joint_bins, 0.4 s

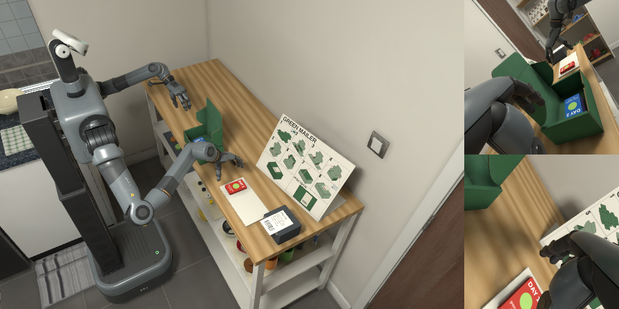R joints 0 49 -15 122 27 -66 13, 531 -310 964, 9 -20 -98, 95 32 2, 96, tips 16 -12 122, 29 105 124, 6 107 125, -18 107 121. L joints 10 44 -6 116 89 -70 -43, 514 168 1019, 11 -33 -94, -30 89 -35, 83, tips 17 3 124, 28 -96 124, 6 -96 125, -13 -40 66. Torso joints 744. Base. Camera 48 -1223 2113, 34 62 -71, 87 -48 0

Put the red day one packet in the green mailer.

139 112 126 110 92 105 172 255 128 128 128 128 128 128 128 128 128 128 128 128 128 128 128 128 128 128 128 221 128 128 128 128 128 128 128 128 128 128 128 128 128 128 128 128
